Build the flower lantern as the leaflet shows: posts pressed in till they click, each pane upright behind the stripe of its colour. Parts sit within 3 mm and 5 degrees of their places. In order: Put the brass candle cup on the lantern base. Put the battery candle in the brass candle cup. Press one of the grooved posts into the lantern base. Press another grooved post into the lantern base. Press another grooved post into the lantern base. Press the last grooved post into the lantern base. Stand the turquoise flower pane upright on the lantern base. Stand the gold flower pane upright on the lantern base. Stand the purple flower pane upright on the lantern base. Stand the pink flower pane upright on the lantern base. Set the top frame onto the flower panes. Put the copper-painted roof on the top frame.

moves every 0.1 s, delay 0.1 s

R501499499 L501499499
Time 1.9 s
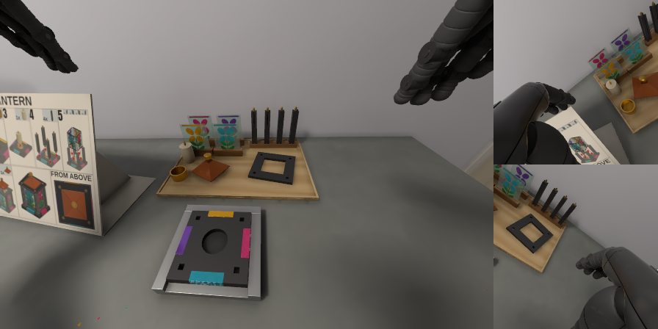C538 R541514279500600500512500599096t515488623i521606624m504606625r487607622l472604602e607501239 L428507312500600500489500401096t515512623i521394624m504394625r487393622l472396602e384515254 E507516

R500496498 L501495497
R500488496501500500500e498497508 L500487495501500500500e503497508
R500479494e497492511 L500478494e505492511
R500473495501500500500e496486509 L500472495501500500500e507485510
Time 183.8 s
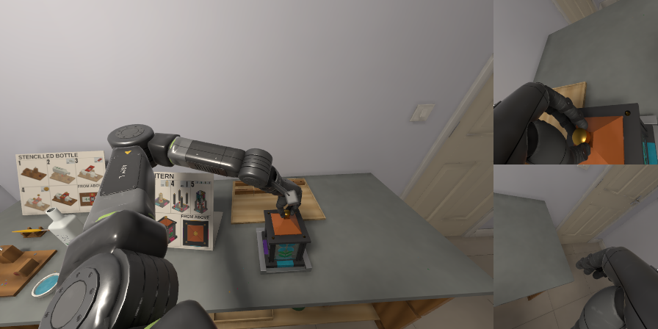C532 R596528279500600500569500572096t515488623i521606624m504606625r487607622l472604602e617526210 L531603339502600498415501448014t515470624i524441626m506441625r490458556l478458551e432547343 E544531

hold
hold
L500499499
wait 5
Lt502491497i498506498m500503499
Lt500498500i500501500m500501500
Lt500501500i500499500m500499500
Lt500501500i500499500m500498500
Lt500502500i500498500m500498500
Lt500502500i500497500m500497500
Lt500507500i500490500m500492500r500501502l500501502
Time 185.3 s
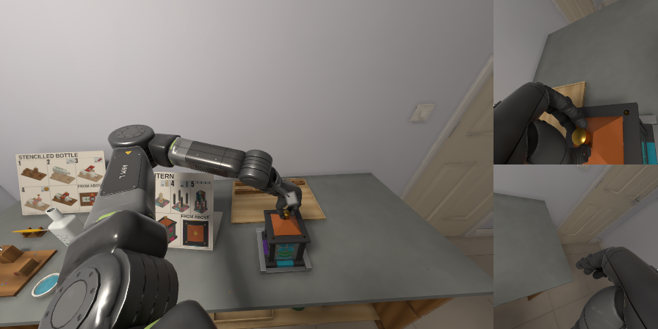C532 R596528279500600500569500572096t515488623i521606624m504606625r487607622l472604602e617526210 L531604339502600498415501448018t514472625i524440626m506439625r490457556l478458551e432547343 E544531

Lt501507500i499489500m500490500r500501504
Lt501505500r501503505l501502505
Lr500501506l501501503
Lm501498500r500500504
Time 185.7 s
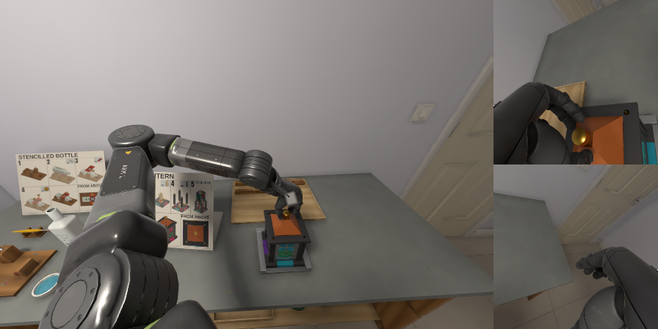C532 R596528279500600500569500572096t515488623i521606624m504606625r487607622l472604602e617526210 L531604339502600498415501448035t515479625i524428626m506429625r490459559l478459554e432547343 E544531

Lr500500504l500500502
Lt500499500r500500502
L500498499r500500502
Ll500500502
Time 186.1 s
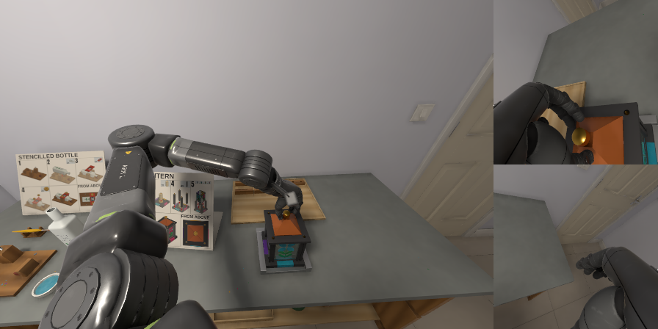C532 R596528279500600500569500572096t515488623i521606624m504606625r487607622l472604602e617526210 L531604339502600498415501448036t515479625i524427626m507427625r490460565l478460557e432547343 E544531

L500497499r500500501
L500494499
L500486499
L500477498l501501501
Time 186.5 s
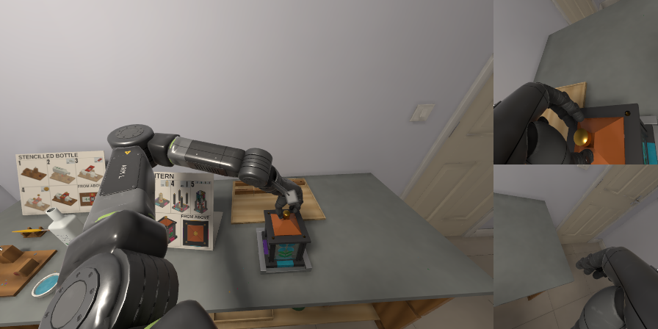C532 R596528279500600500569500572096t515488623i521606624m504606625r487607622l472604602e617526210 L531602339502600498415501448036t515478625i524427626m507427625r490460566l478460559e432547343 E544531

L498466497501500501500
L493461494
L483464488501500501500
L477472485501500502500
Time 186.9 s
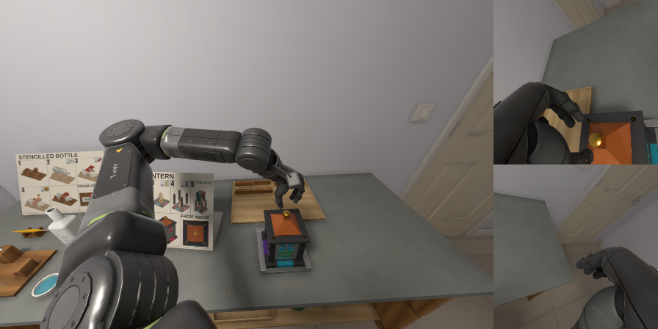C532 R596528279500600500569500572096t515488623i521606624m504606625r487607622l472604602e617526210 L529589337502600499415501448036t515478625i524427626m507427625r490460566l479461560e430544342 E544531

L478484485
L483494488501500501500
hold
L498499498
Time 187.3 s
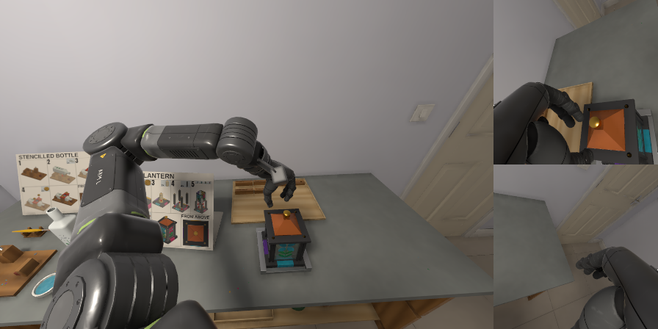C532 R596528279500600500569500572096t515488623i521606624m504606625r487607622l472604602e617526210 L521583332500600500415500447036t515478625i524427626m507427625r490460566l479461560e424545339 E544531

hold
hold
hold
hold
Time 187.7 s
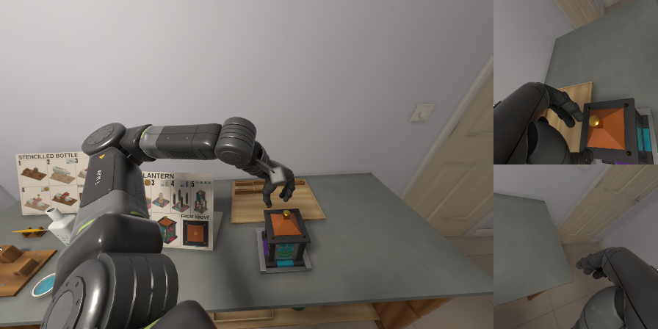C532 R596528279500600500569500572096t515488623i521606624m504606625r487607622l472604602e617526210 L520583332500600500415500447036t515478625i524427626m507427625r490460566l479461560e423545338 E544531

hold
hold
hold
hold
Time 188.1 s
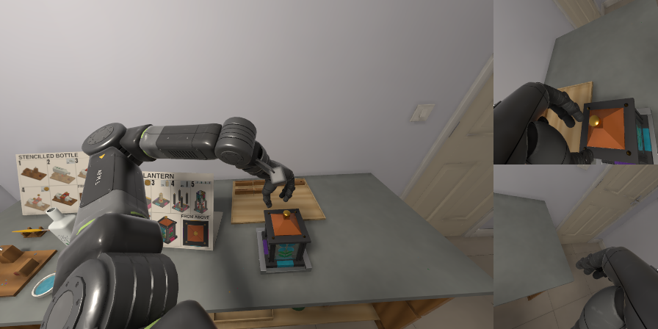C532 R596528279500600500569500572096t515488623i521606624m504606625r487607622l472604602e617526210 L520583332500600500415500448036t515478625i524427626m507427625r490460566l479461560e423545338 E544531

hold
